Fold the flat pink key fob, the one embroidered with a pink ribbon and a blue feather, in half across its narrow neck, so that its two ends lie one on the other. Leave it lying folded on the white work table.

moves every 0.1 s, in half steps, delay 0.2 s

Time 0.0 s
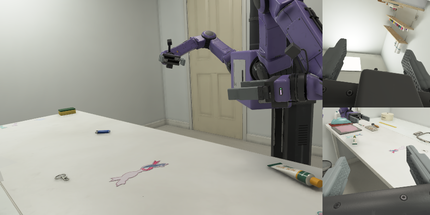C512 R516508553509508401403477490094e578480653 L549528414419507558442504418094e584463439

hold
L490504503492504501500
L475510507476508505500e475502511
L456518513460516508500e453506520
L443528518445522512500e438510531
L439538520437526511500e428514537
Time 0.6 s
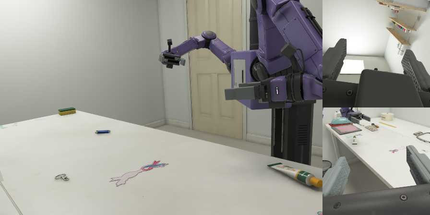C512 R516508553509508401403477490094e578480653 L547529414420510560440497420094e582464440

L443544518433530513500e423520545
L448546517435532512500e425522545
L455548514435534512500e425528549
L459548512437536511500e424534553
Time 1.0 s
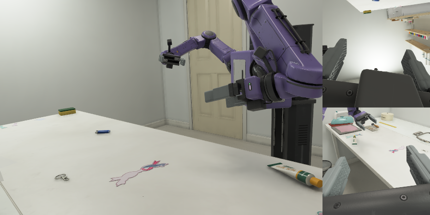C512 R516508553509508401403477490094e578480653 L536535417429529565429465438094e570466446

L465550511437538511500
L467548508439542512500
L469546505439542512500
L472544502442544512500
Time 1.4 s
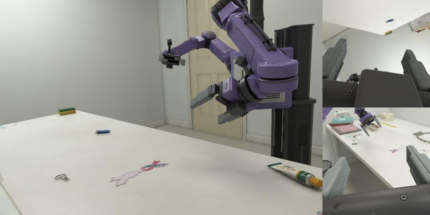C512 R516508553509509401403477490094e578480653 L529544419442550564422443474094e557472454

L474542498443546513500
L476540495445548512500
L478538494446550513500
L476536492447552511500
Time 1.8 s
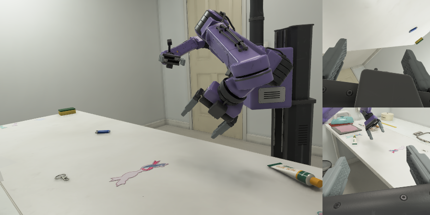C512 R516508553509508401403477490094e578480653 L524552420454568557426435518094e545481464

L475534490447552511500
L475530487450554511500
L473528486450554511500e473570547
L472524484453556510500e477572545
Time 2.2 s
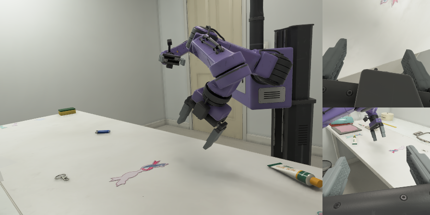C512 R516508553509509401403477490094e578480653 L520558418466583545442444559094e538491474

L471522486453556510500e483568544
L469518485453558510500e490552537
L467516484454558509500
L465512484454558509500
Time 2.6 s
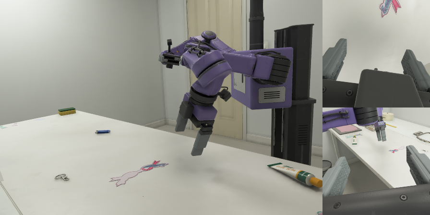C512 R516508553509509401403477490094e578480653 L515563415473592529471463588094e534504481

L460510483455560507500
L459508485457560508500e498564530
L456506485458560507500
L454502489458560507500
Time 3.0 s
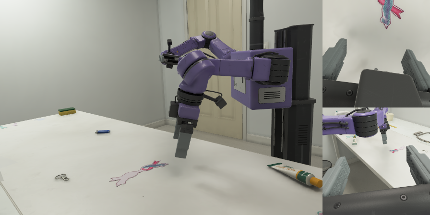C512 R516508553509508401403477490094e578480653 L508565412477597512507489599094e533512488

L450500491456560505500
L449496492458560504500e508560523
L446494496458562504500
L451492496463556503500
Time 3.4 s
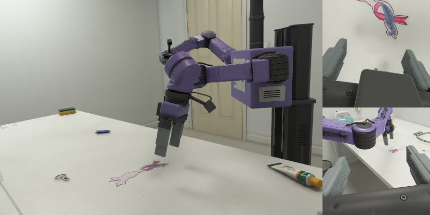C512 R516508553509508401403477490094e578479653 L500565410475597496543515589094e533523492

L457492498470544503500
L473494500480528503500
L487498501489514502500
hold
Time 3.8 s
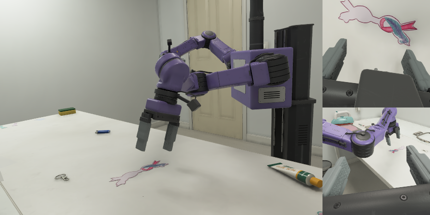C512 R516508553509508401403477490094e578480653 L491564409471594484568533566094e534531495

L500500500
hold
L500500500500500500460
L494504501504500495460
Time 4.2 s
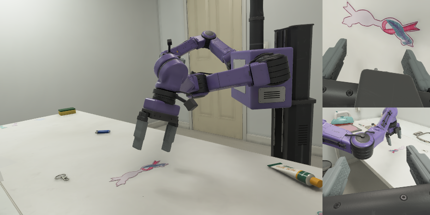C512 R516508553509508401403477490094e578480653 L490564409470593482570535562094e535533496

L484512501508500489470
L473526503513500479500
L463538503517500470500
L459546505519502467500
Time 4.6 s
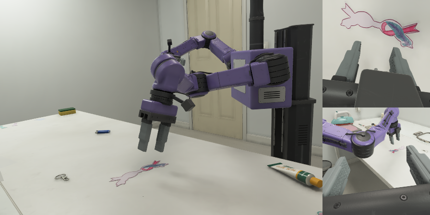C512 R516508553509508401403477490094e578480653 L489565409473595484572530563050e534532495

L462550505520502465500
L472548504517502470500
L482542504513500479500
L492530504
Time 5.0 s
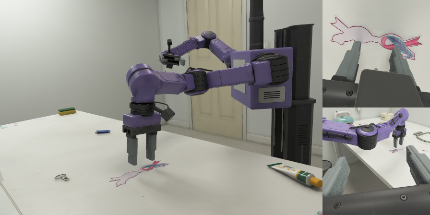C512 R516508553509508401403477490094e578480653 L482573410493600496576508565050e532528484

L498516503502500497500
hold
hold
hold
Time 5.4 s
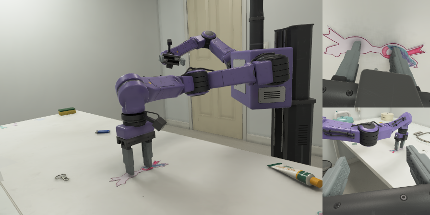C512 R516508553509508401403477490094e578480653 L481578411500600500576500565050e532528477

hold
L498502499
L498504499499502502500
L498506499
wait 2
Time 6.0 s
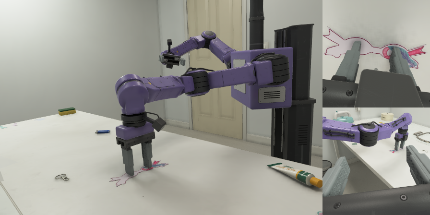C512 R516508553509508401403477490094e578480653 L480579410500600500577500564050e532528476

L502502501
hold
L500502500
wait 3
L500502500
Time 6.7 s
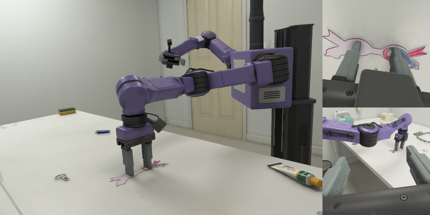C512 R516508553509508401403477490094e578480653 L480579410500600500577500564050e532528477

L500504500
L500506500
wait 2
L500506500500500500493
hold
L500506500500500500493
L498508499500500500493
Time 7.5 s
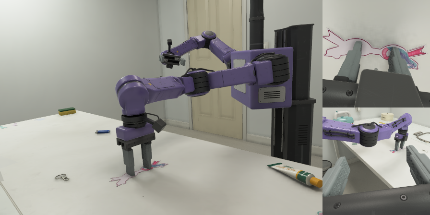C512 R516508553509508401403477490094e578480653 L480579411500600500577500564043e532528477

L498508499500500500493
L498506499500500500493
L498506499500500500493
L498508499500500500493
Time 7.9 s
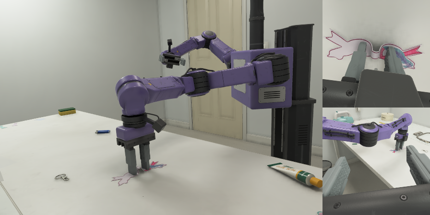C512 R517508553509508401403477490094e578480653 L480579411500600500577500564030e532528477

L500508500500500500493
L500508500500500500493
L500506500500500500493
L498508499500500500493
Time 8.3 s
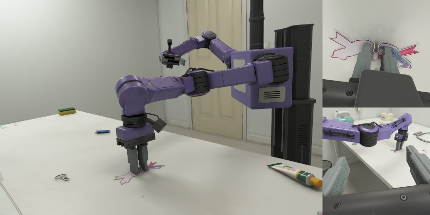C512 R517508553509508401403477490094e578480653 L480579411500600500577500564017e532528476

L498508499500500500495
L498508499500500500496
hold
L498506499500500500497
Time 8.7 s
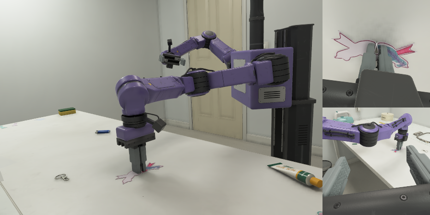C512 R517508553509508401403477490094e578480653 L480579411500600500577500564006e532528477

hold
L500508500
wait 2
L498508499500500500504
Le499478504
L501508498e496458502
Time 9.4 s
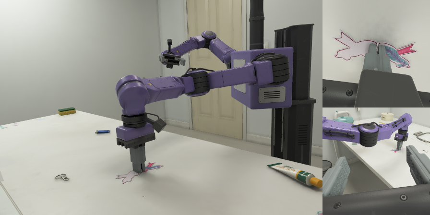C512 R516508553509508401403477490094e578480653 L480579411500600500577500564003e532528477

Re500502500 Le499438502
Le499434494
Le503432490
Le506432485
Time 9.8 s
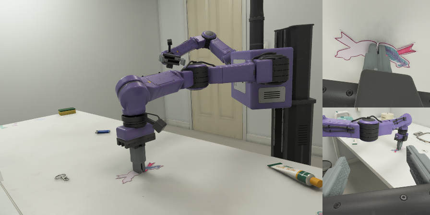C512 R516508553509508401403477490094e578480653 L480579411499600500577501564003e531522477

Le508436479
Le512438474
Le515440466
Le518442461
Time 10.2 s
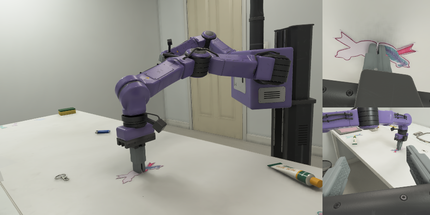C512 R516508553509508401403477490094e578480653 L480579411499600500577501564003e532510475

Le520446455
Le524450450
Le524456446
Le528462441
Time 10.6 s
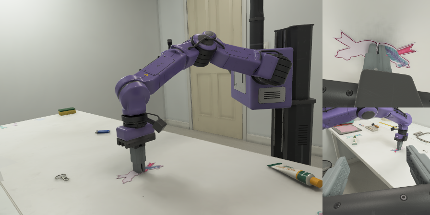C512 R517508553509508401403477490094e578480653 L480579411499600500577501564003e536499469

Le529468440
L500506500e529476437
L500492500e528476451
L498474499e524478470
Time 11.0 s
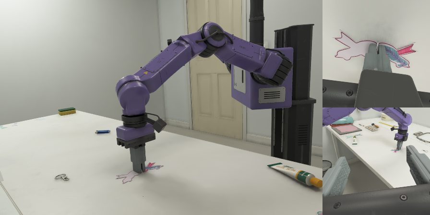C512 R517508553509508401403477490094e578480653 L480579411500600500577501564003e541492459

L500450500499498502500
L500432500495498506500
L499428502489500515500
L499434502481500523500
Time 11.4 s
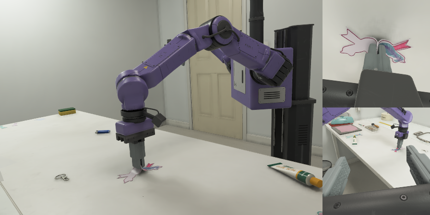C512 R516508552509508401403477489094e578480653 L480574410499600499577501564003e545487453

L502446501476500530500
L503458502471500533500
L506474502470500535500
L506488502470500535500
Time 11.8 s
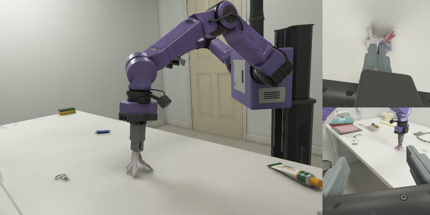C512 R516508553509508401403477489094e578480653 L480563411485598488575519563003e551476459

L508502503471500536500
R500500500 L510512507470500538500
L512524511471500536500
L513534512471500536500
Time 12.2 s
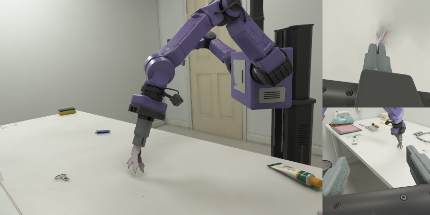C512 R516508553509508401403477489094e578480653 L481561411465589471568546557003e557467468

L515544511475500531500
L516550512478500526500
L518548513484500518500
L517542515491500513500e482516494
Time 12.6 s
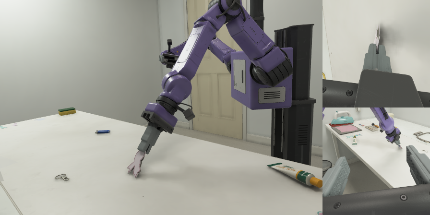C512 R516508553509508401403477489094e578480653 L484567413448574457557568547003e558465472

L513532512e487512491
L509524509e491508491
L506514505e494506495
Le497502498
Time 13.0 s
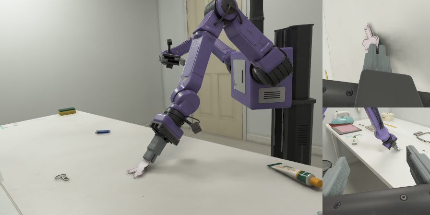C512 R516508553509508401403477490094e578480653 L487574416443567453552574543003e555468472

hold
L500500500
hold
L498500499500500500515
L500498500
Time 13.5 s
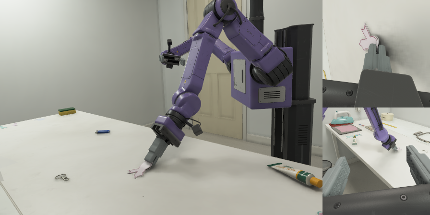C512 R516508553509508401403477490094e578480653 L487576416443567453552574543003e554469471

L502496501499498502500
L510494507
L518494516
L528490523
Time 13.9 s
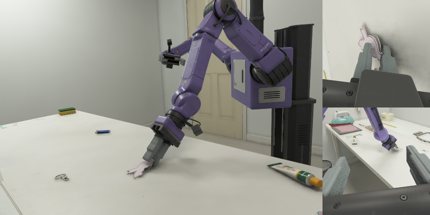C512 R516508553509508401403477490094e578480653 L487576416443567452551574543018e554468471

L534482528
L533466526505500494500
L528452523508500489500
L517458515508500489500
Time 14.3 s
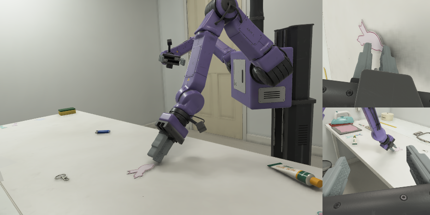C512 R516508553509508401403477489094e578480653 L491574420443566452551575543018e557466474

L510476507
hold
hold
hold
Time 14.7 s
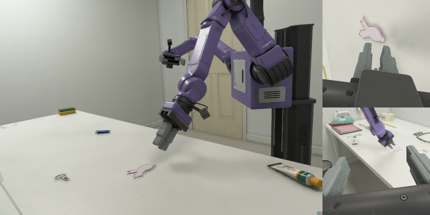C512 R517508553509508401403477489094e578480653 L495567423447571455555570546018e563461479

L500486500506502495540
L501470498514502488540
L501454491524502480540
L503446482529502474536
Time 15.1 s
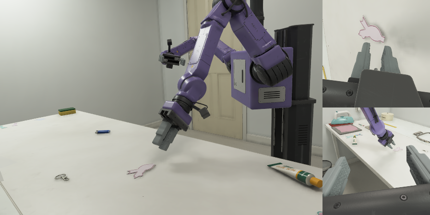C512 R516508553509508401403477490094e578480653 L495567423447572455555569546038e564460479

L504446471533504472500
L505452462533504472500
L505466462528504476500e504506451
L505476466521502481500
